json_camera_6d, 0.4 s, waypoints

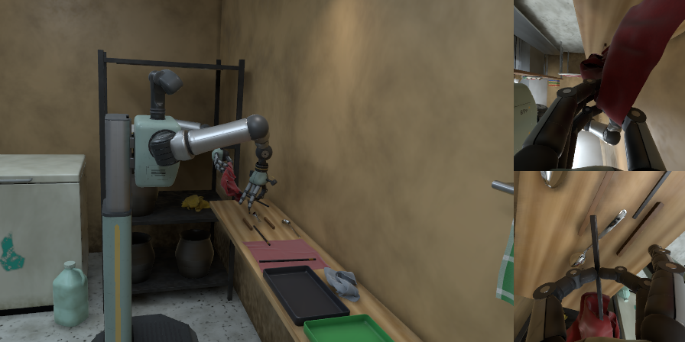R -2 137 2024, -15 95 28, -61 14 -78, 1, tips 0 -12 129, 23 78 145, 0 6 130, -23 89 140. L -156 -15 2189, 30 63 -72, 94 -5 34, 0, tips 0 4 144, 23 3 145, 0 -11 150, -23 1 145. Base. Camera 691, 6 -97 -23
{"right": {"position": [-0.002, 0.137, 2.024], "rotation": [0.779, 0.284, -0.559, -0.610, 0.136, -0.781], "gripper": 0.001, "thumb": [0.000, -0.012, 0.129], "index": [0.023, 0.078, 0.145], "middle": [0.000, 0.006, 0.130], "ring": [-0.023, 0.089, 0.140]}, "left": {"position": [-0.156, -0.015, 2.189], "rotation": [-0.179, 0.774, 0.607, 0.938, -0.053, 0.343], "gripper": 0.000, "thumb": [0.000, 0.004, 0.144], "index": [0.023, 0.003, 0.145], "middle": [0.000, -0.011, 0.150], "ring": [-0.023, 0.001, 0.145]}, "base": [0.000, 0.000, 0.000]}

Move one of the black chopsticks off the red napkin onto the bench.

{"right": {"position": [-0.006, 0.139, 2.008], "rotation": [0.688, 0.308, -0.657, -0.709, 0.094, -0.699], "gripper": 0.000, "thumb": [0.000, -0.008, 0.127], "index": [0.023, 0.078, 0.145], "middle": [0.000, 0.001, 0.127], "ring": [-0.023, 0.090, 0.140]}, "left": {"position": [-0.161, -0.010, 2.198], "rotation": [-0.193, 0.774, 0.602, 0.939, -0.031, 0.341], "gripper": 0.000, "thumb": [0.000, -0.004, 0.140], "index": [0.023, 0.003, 0.144], "middle": [0.000, 0.003, 0.144], "ring": [-0.023, 0.001, 0.145]}, "base": [0.000, 0.000, 0.000]}
